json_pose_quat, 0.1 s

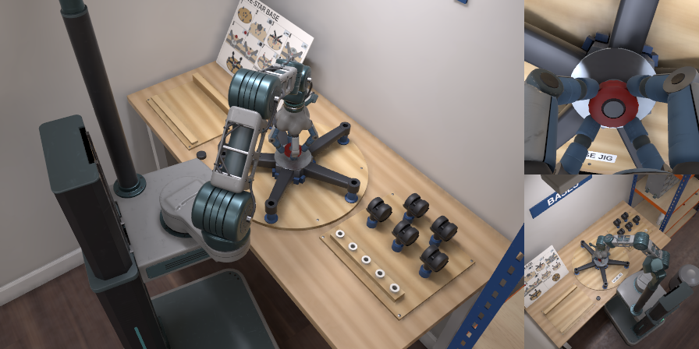R 432 139 92, -1 -1 -100, -34 -94 1, 45, tips 0 -31 157, 35 0 157, 0 33 157, -31 0 157. Base. Camera -83 -820 1130, 27 63 -73, 91 -41 -1
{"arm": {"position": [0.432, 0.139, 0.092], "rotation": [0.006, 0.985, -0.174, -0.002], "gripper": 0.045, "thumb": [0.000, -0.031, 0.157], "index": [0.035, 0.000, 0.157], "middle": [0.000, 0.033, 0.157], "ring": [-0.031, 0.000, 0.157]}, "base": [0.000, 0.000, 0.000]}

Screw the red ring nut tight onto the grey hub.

{"arm": {"position": [0.434, 0.139, 0.092], "rotation": [0.005, 0.984, -0.176, 0.001], "gripper": 0.031, "thumb": [0.000, -0.028, 0.156], "index": [0.029, 0.001, 0.154], "middle": [0.000, 0.028, 0.155], "ring": [-0.026, 0.001, 0.155]}}
